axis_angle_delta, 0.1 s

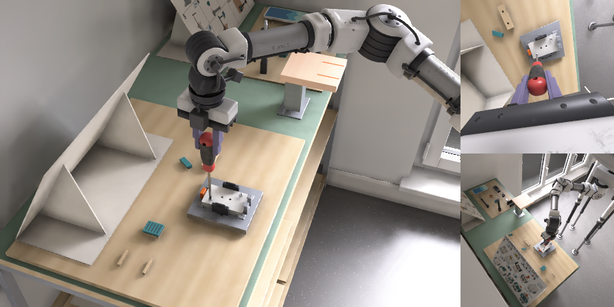R 829 60 1068, 2 2 -100, -99 11 -1, 31. Base. Camera 500 813 1841, 25 -67 -70, -94 -34 0

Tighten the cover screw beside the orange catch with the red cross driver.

position: 0.1 0.0 -0.1; rotation: -0.18 0.08 -0.98 3.6; gripper: 2.1
base: 0.0 0.0 0.0
